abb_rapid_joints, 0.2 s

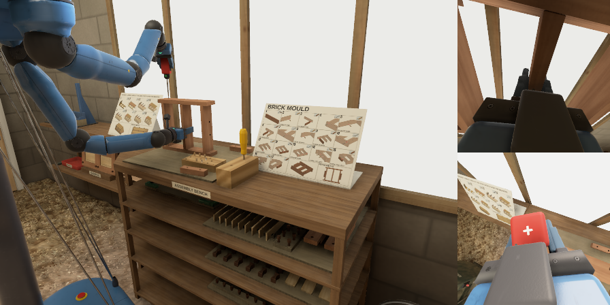R joints -36 70 61 6 -85 -6, 695 261 441, 51 51 -69, 69 -72 -2, 46. L joints -19 14 75 -90 -33 -89, 715 132 123, 97 26 0, -26 97 0, 22. Torso joints 642. Base. Camera -122 -1107 455, 63 71 -30, 74 -67 -3
T_ROB_R: MoveAbsJ [-36.0,70.1,60.7,6.4,-85.0,-5.5], vmax, fine, tool0;
T_ROB_R: g_MoveTo 46.1;
T_ROB_L: MoveAbsJ [-18.5,14.2,75.5,-90.5,-33.3,-89.4], vmax, fine, tool0;
T_ROB_L: g_MoveTo 22.1;
Set_torso [641.6];
Set_base [0.0,0.0,0.0];

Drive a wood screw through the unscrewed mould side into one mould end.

T_ROB_R: MoveAbsJ [-36.0,69.1,60.6,6.4,-84.1,-5.7], vmax, fine, tool0;
T_ROB_R: g_MoveTo 36.5;
T_ROB_L: MoveAbsJ [-18.4,14.2,75.3,-90.7,-33.1,-89.3], vmax, fine, tool0;
T_ROB_L: g_MoveTo 0.0;
Set_base [-0.1,0.0,0.0];
